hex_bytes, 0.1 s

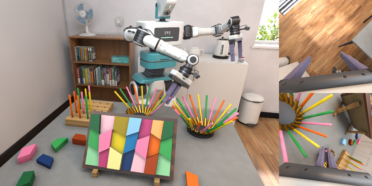R 153 453 955, -51 82 -26, -77 -57 -29, 9. L 708 307 1387, 18 97 -19, -72 0 -70, 128. Base. Camera 598, 1 39 92, 100 -1 0

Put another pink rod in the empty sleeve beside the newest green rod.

7D67FF85F800800800FFF800800800800800800000800800800
